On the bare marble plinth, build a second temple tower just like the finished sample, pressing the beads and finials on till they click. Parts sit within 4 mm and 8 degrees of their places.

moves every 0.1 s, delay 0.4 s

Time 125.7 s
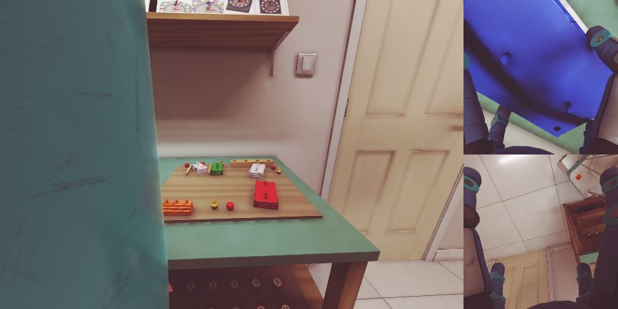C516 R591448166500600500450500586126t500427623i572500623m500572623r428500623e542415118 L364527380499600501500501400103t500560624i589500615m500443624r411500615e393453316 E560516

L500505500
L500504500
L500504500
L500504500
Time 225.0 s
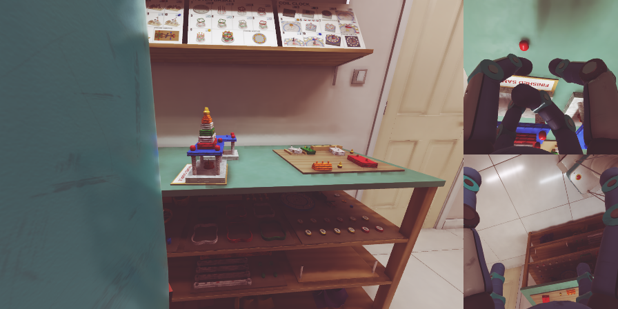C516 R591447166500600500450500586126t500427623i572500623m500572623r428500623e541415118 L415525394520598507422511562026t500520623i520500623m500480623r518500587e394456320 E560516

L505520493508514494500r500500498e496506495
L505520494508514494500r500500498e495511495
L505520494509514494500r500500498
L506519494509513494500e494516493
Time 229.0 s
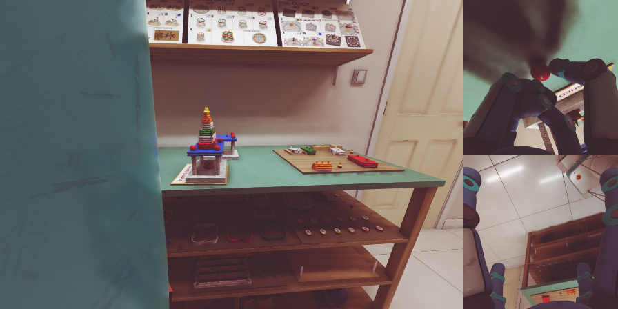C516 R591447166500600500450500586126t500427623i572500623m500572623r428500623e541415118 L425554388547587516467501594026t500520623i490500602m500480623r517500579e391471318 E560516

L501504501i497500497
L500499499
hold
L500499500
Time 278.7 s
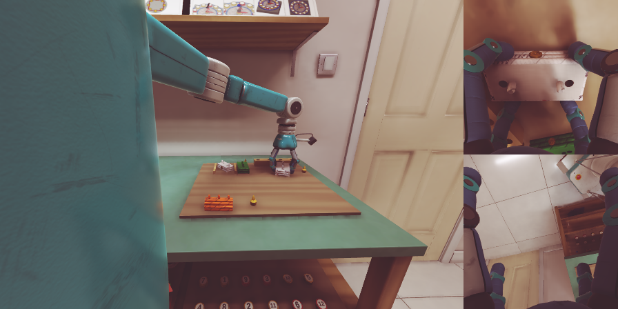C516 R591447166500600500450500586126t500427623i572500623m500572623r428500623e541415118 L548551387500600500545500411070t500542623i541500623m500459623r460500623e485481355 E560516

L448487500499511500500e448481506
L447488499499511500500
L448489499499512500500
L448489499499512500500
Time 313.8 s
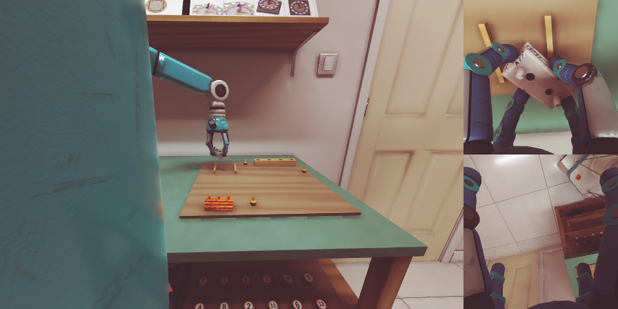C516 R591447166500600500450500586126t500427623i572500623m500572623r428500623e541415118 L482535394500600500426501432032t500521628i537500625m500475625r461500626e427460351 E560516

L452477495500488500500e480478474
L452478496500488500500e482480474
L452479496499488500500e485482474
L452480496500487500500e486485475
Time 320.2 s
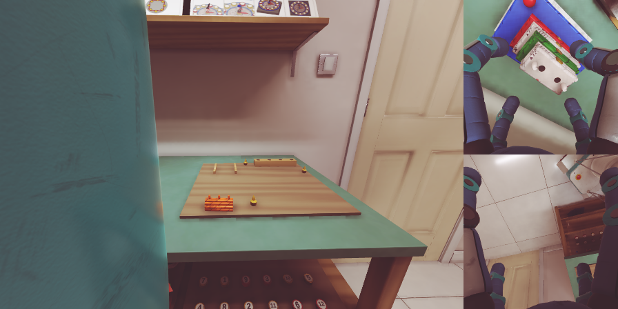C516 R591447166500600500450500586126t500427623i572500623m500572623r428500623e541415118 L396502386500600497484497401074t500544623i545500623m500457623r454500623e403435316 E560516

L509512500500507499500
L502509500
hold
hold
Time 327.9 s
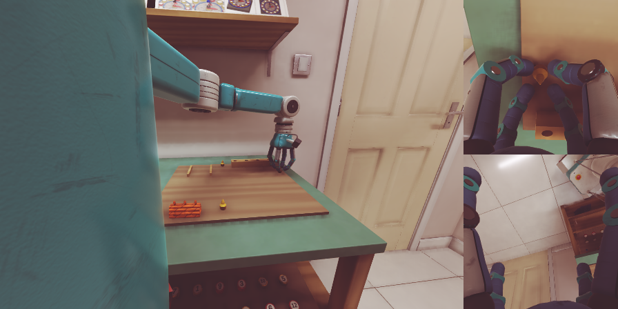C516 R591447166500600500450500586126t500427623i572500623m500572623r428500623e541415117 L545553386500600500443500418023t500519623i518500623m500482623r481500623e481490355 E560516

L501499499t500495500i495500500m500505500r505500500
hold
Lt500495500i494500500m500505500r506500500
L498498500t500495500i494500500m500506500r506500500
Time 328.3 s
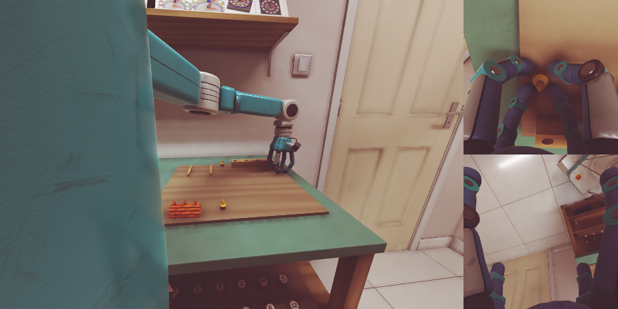C516 R591447166500600500450500586126t500427623i572500623m500572623r428500623e541415117 L545554386500600500443500418023t500519623i518500623m500482623r481500623e480490355 E560516

Lt500495500i494500500m500506500r506500500
R500499500 Lt500499499i497500499m500502499r502500499
L499499500t500495497i492500495m500508495r508500495
Lt500491494i486500491m500514491r514500491
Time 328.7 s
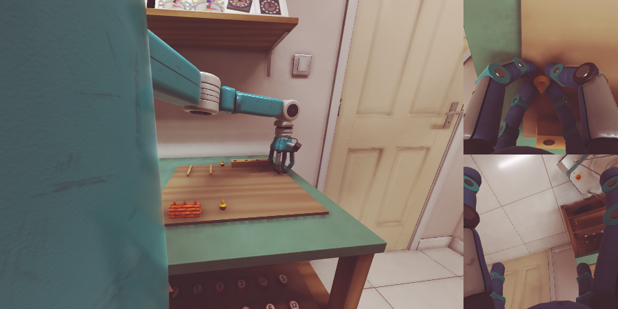C516 R591447166500600500450500586126t500427623i572500623m500572623r428500623e541415117 L545554385500600500443500418014t500514623i514500624m500486623r486500624e480490355 E560516

Lt500488493i483500489m500517489r518500489
Lm500516491r517500491
Li484500491
L500498500
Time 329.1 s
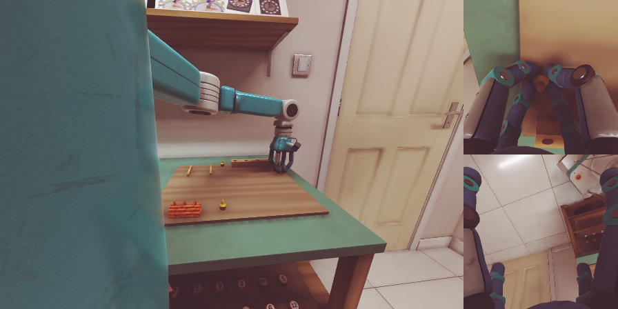C516 R591447166500600500450500586126t500427623i572500623m500572623r428500623e541415117 L545554386500600500443500418012t500513623i512500624m500487624r487500624e480490355 E560516

L500493500
L499487499
L495477496
L489470492
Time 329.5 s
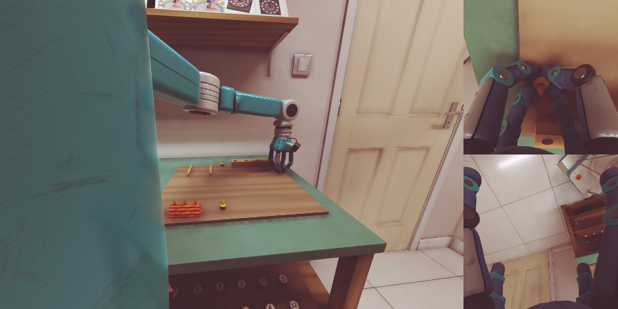C516 R591447166500600500450500586126t500427623i572500623m500572623r428500623e541415118 L545554386500600500443500418009t500511623i511500623m500489623r488500623e480490355 E560516

L478469484500501500500e468481508
L468473475e457480508
L462476471499501500500e456480506
L464480471499502500500
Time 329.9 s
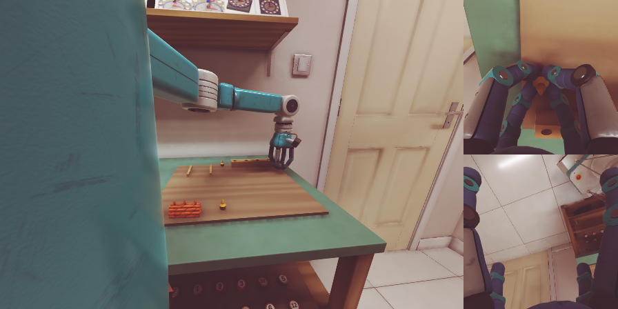C516 R591447166500600500450500586126t500427623i572500623m500572623r428500623e541415117 L544547385500600500443500418009t500511623i511500623m500489623r488500623e476486357 E560516

L475494480
L487507489
L495509496
hold
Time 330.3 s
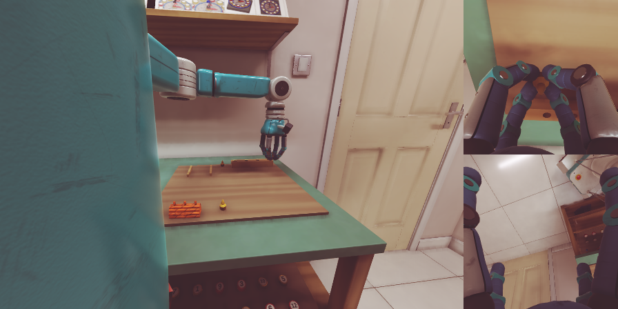C516 R591448166500600500450500586126t500427623i572500623m500572623r428500623e541415118 L531536374501600500442501419009t500511623i511500623m500489623r488500623e458478360 E560516

hold
hold
R499497500 L500497499
R499492500e499494500 L500492499e500499500
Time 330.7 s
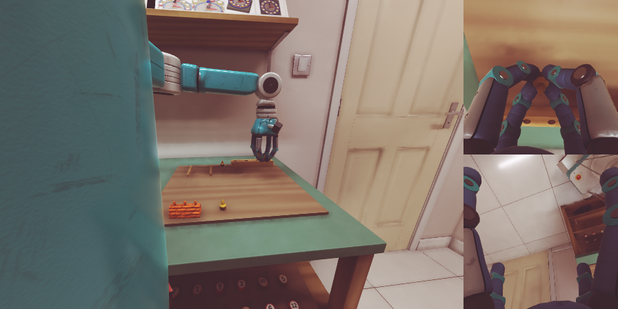C516 R591448166500600500450500586126t500427623i572500623m500572623r428500623e541415117 L526538370500600500441500419009t500511623i511500623m500489623r488500623e454478359 E560516

R499485499e499486500 L500485500e500495499
R499479499e499480500 L499480500e500489499
R499475499e499478501 L499475500e500486499
R499474500e499478502 L500473500e500485499
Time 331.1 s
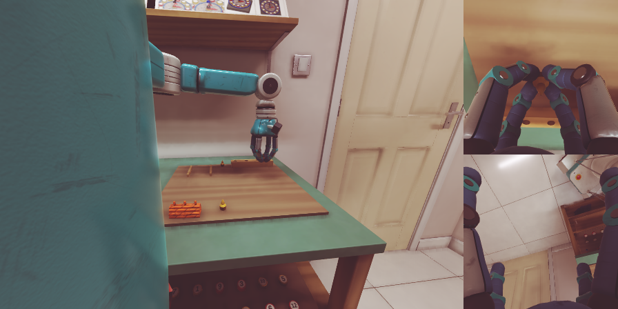C516 R591447166500600500450500586126t500427623i572500623m500572623r428500623e541414118 L526538370500600500441500419009t500511623i511500623m500489623r488500623e455478360 E560516

R499476500e499479501 L500476500e501485499
R500479500e499479500 L500479500e500485499
R500479499e500479499 L499479499r517501490e500485499
R500477500e500479500 L499477499e500484499
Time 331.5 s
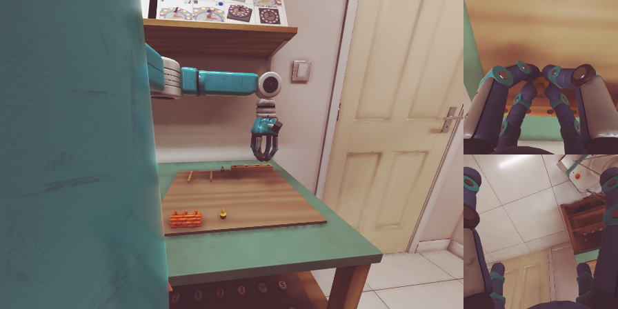C516 R591446166500600500450500586126t500427623i572500623m500572623r428500623e541414118 L526537370500600500441500419009t500511623i511500623m500489623r488500623e455480359 E560516

R499478500e500479500 L499479500e501484499
R499478500e499479500 L500479500e501484499
R500479499e500479499 L500479500e501484499
R500478499e500479499 L500477499e501484499
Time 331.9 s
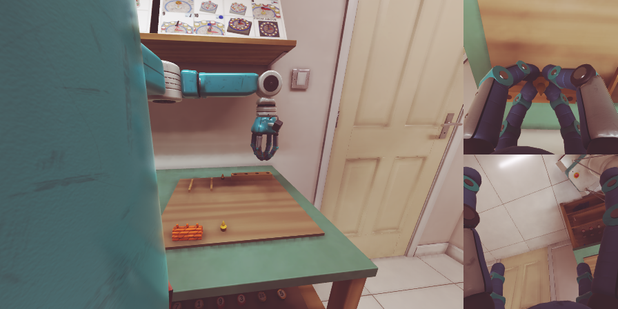C516 R591446166500600500450500586126t500427623i572500623m500572623r428500623e541415118 L526537370500600500441500419009t500511623i511500623m500489623r488500623e455483359 E560516

R500479500e500479500 L500478500e501484499
R499479500e500479500 L499479500e501485499
R499481500e500480498 L499482500e500487499
R499487500e501484497 L500487499e501491499
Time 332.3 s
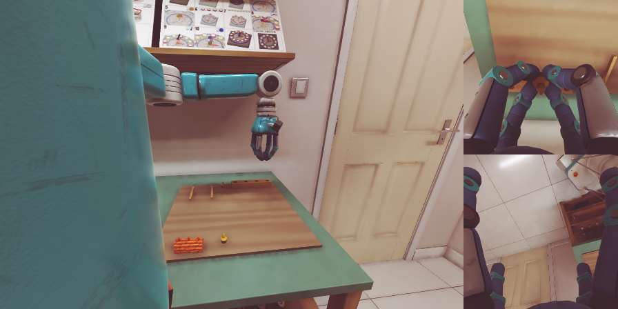C516 R591446166500600500450500586126t500427623i572500623m500572623r428500623e541414118 L526537370500600500441500419009t500511623i511500623m500489623r488500623e455485359 E560516

Re500492498 Le501498499
R500498499
L499499500
hold
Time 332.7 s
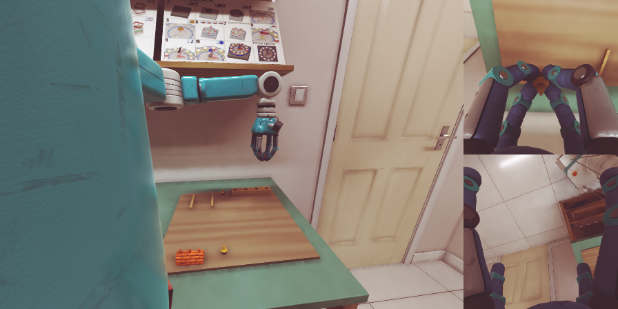C516 R591447166500600500450500586126t500427623i572500623m500572623r428500623e541414118 L526538370500600500441500419009t500511623i511500623m500489623r488500623e455488358 E560516

hold
L495495496
L489495491
L478505483500501500500i485501492m499515492r517501490
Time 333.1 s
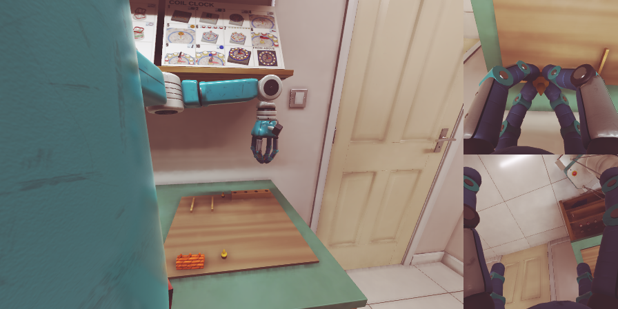C516 R591448166500600500450500586126t500427623i572500623m500572623r428500623e541415118 L526539370500600500441500419009t500511623i511500623m500489623r488500623e455490358 E560516

L470516476500502500500
L465522473
L464523472500501500500
L464524471500502500500
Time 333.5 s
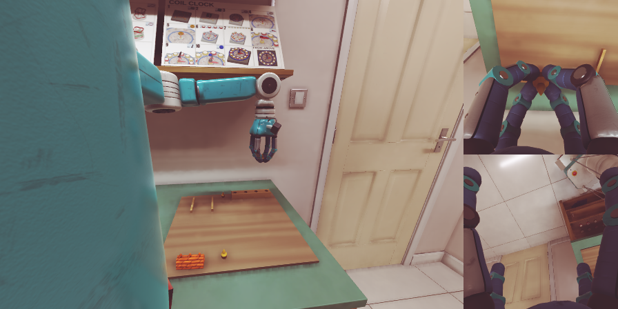C516 R591448166500600500450500586126t500427623i572500623m500572623r428500623e541415118 L523538368500600500441500419009t500511623i511500623m500489623r488500623e450489358 E560516

L465524471
L464524471499502500500
L464524471
L464523471500501500500
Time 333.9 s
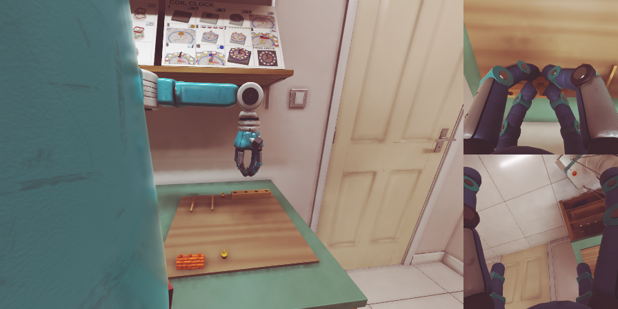C516 R591448166500600500450500586126t500427623i572500623m500572623r428500623e541415118 L508548356500600501439501421009t500511623i511500623m500488623r489500623e435486356 E560516

L464523471500502500500
L464524471
L465524472
L466522473500501500500
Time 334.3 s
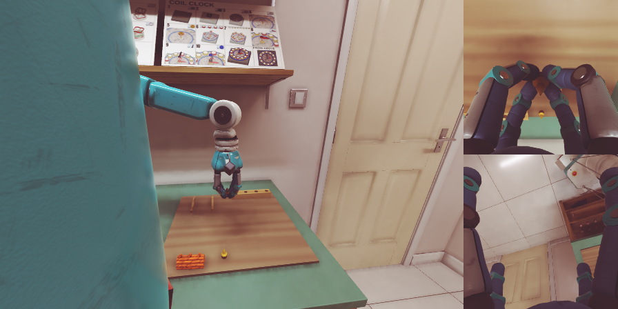C516 R591448166500600500450500586126t500427623i572500623m500572623r428500623e541415118 L495558345500600500437500422009t500511623i511500623m500488623r489500623e427483353 E560516

L469520474500502500500
L476516480
L484511487
L491505493
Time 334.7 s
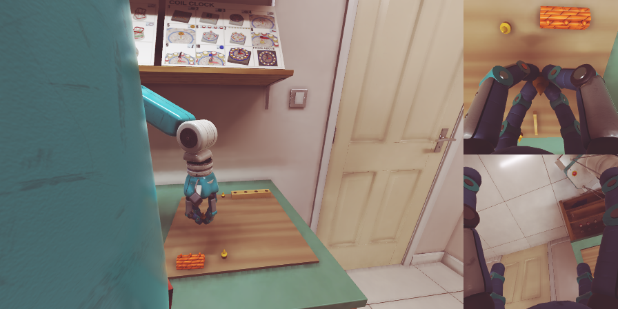C516 R591448166500600500450500586126t500427623i572500623m500572623r428500623e541415118 L478570331500600500435500424009t500511623i511500623m500488623r489500623e418479349 E560516

hold
hold
hold
hold
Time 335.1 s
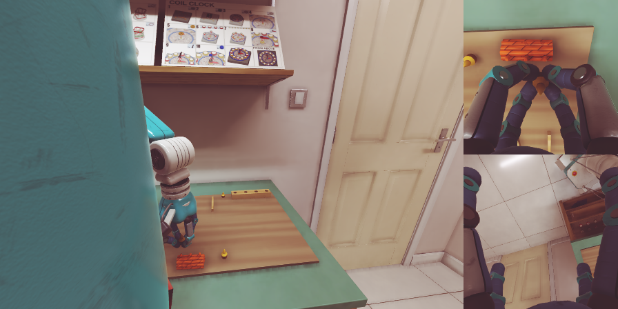C516 R591448166500600500450500586126t500427623i572500623m500572623r428500623e541415118 L469576324500600500434500425009t500511623i511500623m500488623r489500623e415481348 E560516

hold
L500499501
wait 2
L500499500
hold
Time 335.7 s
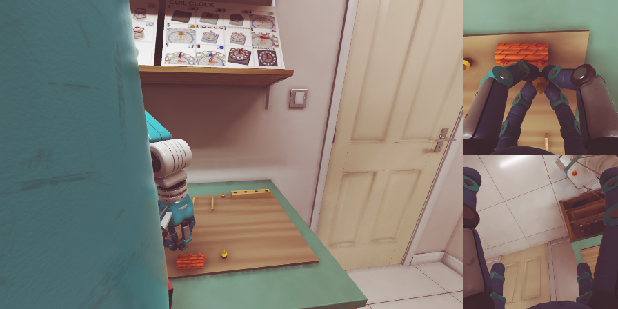C516 R591448166500600500450500586126t500427623i572500623m500572623r428500623e541415118 L468577324500600500434500425009t500511623i511500623m500488623r489500623e415481348 E560516

L500500500i484501492r517501490
L500502500500501500500i484501492r517501490
L500504500i484501491r517501490
L500504499
L500504499
L500505500
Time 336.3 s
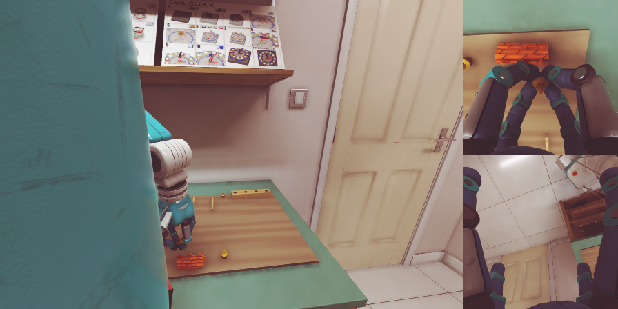C516 R591448166500600500450500586126t500427623i572500623m500572623r428500623e541415118 L468577324500600500434500425009t500511623i511500623m500488623r489500623e415481348 E560516

L500505500
L500505500500501500500
L500505500
L500504500
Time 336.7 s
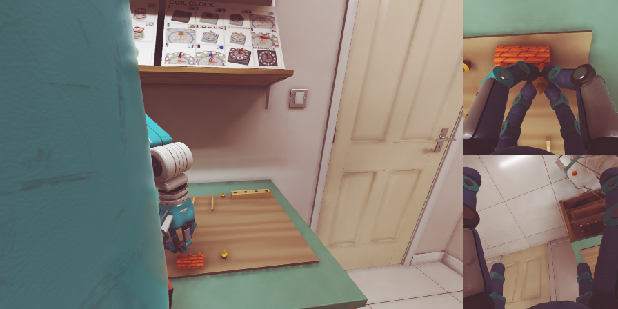C516 R591448166500600500450500586126t500427623i572500623m500572623r428500623e541415118 L469579324500600500433500426009t500511623i511500623m500488623r489500623e415484347 E560516

L500504500
L500505500
L500505500
L500504500
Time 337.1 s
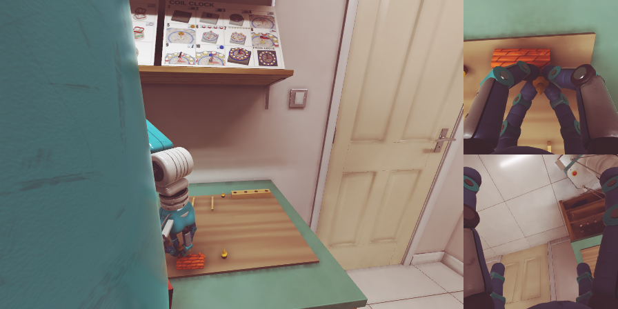C516 R591448166500600500450500586126t500427623i572500623m500572623r428500623e541415118 L469582324500600500433500426009t500511623i511500623m500488623r489500623e414487347 E560516

hold
hold
hold
L499498500t500494497i490501495m500509495r511501494
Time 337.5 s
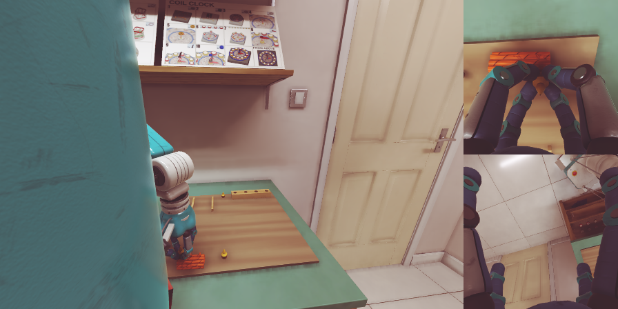C516 R591448166500600500450500586126t500427623i572500623m500572623r428500623e541415118 L469584324500600500433500426009t500511623i511500623m500488623r489500623e414490347 E560516

Lt500499499i498500499m500502499r502500499
L500498500t500501500i501500500m500499500r499500500
Lt500502500i502500500m500498500r498500500
Lt500503500i503500500m500497500r497500500
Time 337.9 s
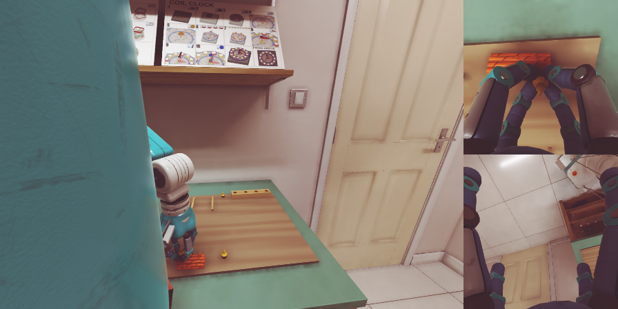C516 R591448166500600500450500586126t500427623i572500623m500572623r428500623e541415118 L469585324500600500433500426009t500511623i511500623m500488623r488500623e414490347 E560516

L500498500t500504500i504500500m500496500r496500500
L500494500t500503500
L499490499i503500500
L499492499t500501500
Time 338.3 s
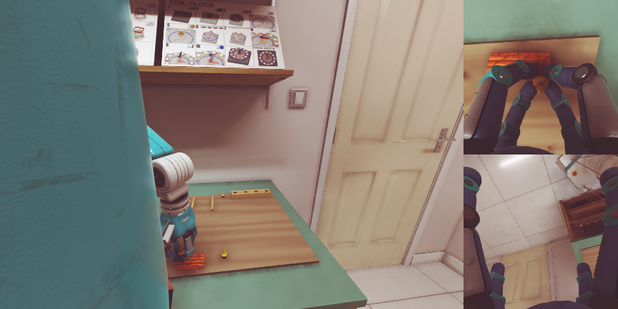C516 R591448166500600500450500586126t500427623i572500623m500572623r428500623e541415118 L469584324500600500433500426014t500514623i513500624m500486623r486500623e414489347 E560516

Lm500499500
L500499500
hold
Lt500496500i495500500m500504500r505500500
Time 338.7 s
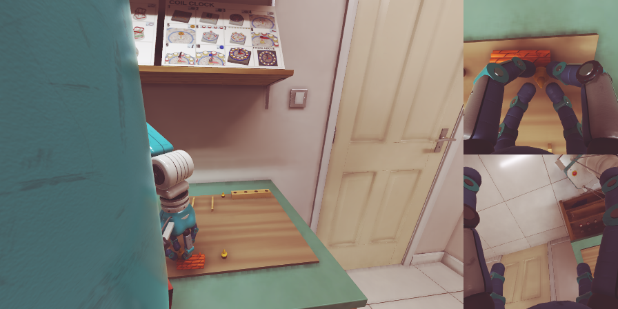C516 R591448166500600500450500586126t500427623i572500623m500572623r428500623e541415118 L469582324500600500432500426020t500517623i516500624m500483623r483500623e414487347 E560516

Li494500500m500505500r506500500
L501499500t500495500m500505500
Lt500498500i498500499m500502499r502500499
Lt500494497i489500495m500510495r510500495
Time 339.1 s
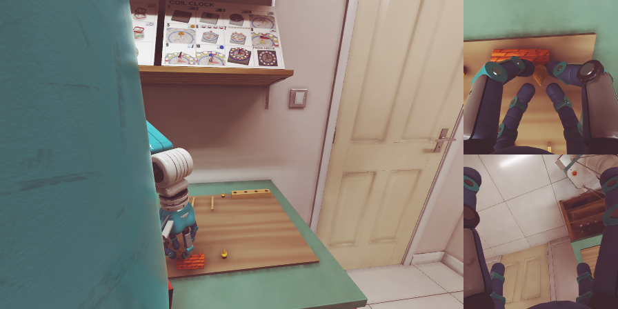C516 R591448166500600500450500586126t500427623i572500623m500572623r428500623e541415118 L468582324500600500433500426022t500517623i517500623m500482623r483500623e414487347 E560516

Lt500498500i498500500m500503500r502500500
Lt500495498i492500496m500508497r508500496
Lt500490494i484500490m500514491r516500490
Lt500487491i479500485m500519486r521500485
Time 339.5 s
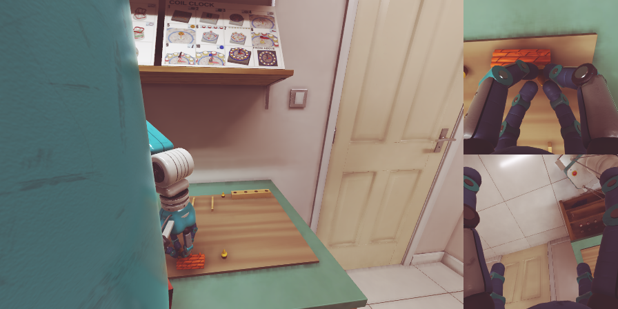C516 R591448166500600500450500586126t500427623i572500623m500572623r428500623e541415118 L469582324500600500433500426012t500512623i512500623m500487623r488500623e414487347 E560516

Lt500490494i484500489m500514490r517500489
Lt500493496i485500490m500513492r516500490
hold
L500500500
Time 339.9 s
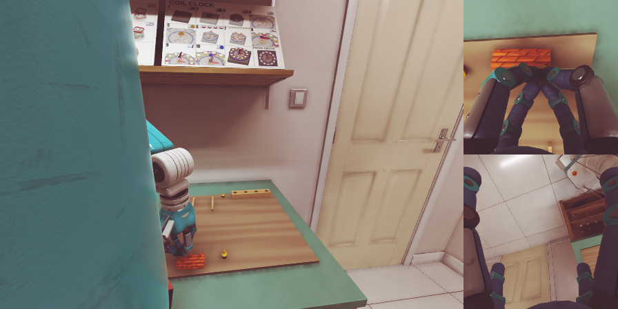C516 R591448166500600500450500586126t500427623i572500623m500572623r428500623e541415118 L469582324500600500433500426002t500508621i507500621m500493620r492500621e414487347 E560516

L500502500
L500504500
L500506500
L499509500i486500491m500512492r515500491
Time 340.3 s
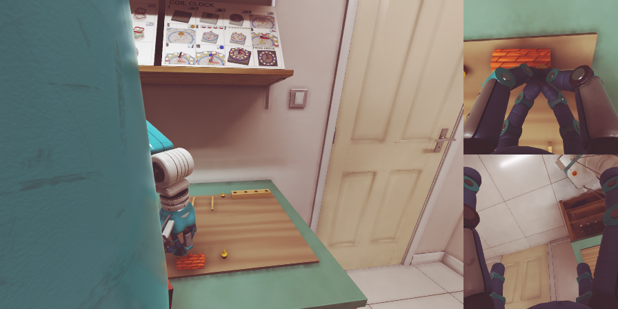C516 R591448166500600500450500586126t500427623i572500623m500572623r428500623e541415118 L469582324500600500433500426001t500508621i507500621m500493620r492500621e414487347 E560516

L499510500
L500499500t500494497i487500493m500510494r513500493
Lt500495497i489500494m500509495r512500493
hold
